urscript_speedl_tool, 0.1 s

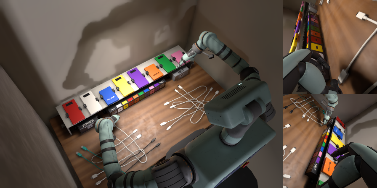R 276 1027 863, -3 100 8, -94 0 -34, 61, tips 13 -11 103, 13 89 104, 5 37 62. L -137 1243 596, -25 95 18, -59 0 -80, 15, tips 14 -20 91, 14 -58 91, 5 -37 62. Base. Camera 2074, 2 84 54, 100 -2 0

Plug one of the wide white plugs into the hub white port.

speedl(in_tool([0.000, 0.000, 0.000, 0.00, 0.00, 0.00]), a=5) # right
rq_move(64) # right
set_thumb([0.000, 0.000, 0.000]) # right
set_index([0.000, 0.000, 0.000]) # right
set_middle([0.000, 0.000, 0.000]) # right
speedl(in_tool([0.034, 0.001, 0.059, -0.03, -0.02, -0.12]), a=5) # left
rq_move(219) # left
set_thumb([0.003, -0.047, -0.010]) # left
set_index([0.005, 0.050, -0.010]) # left
set_middle([0.000, 0.000, -0.021]) # left
set_base([0.000, 0.000, 0.00])
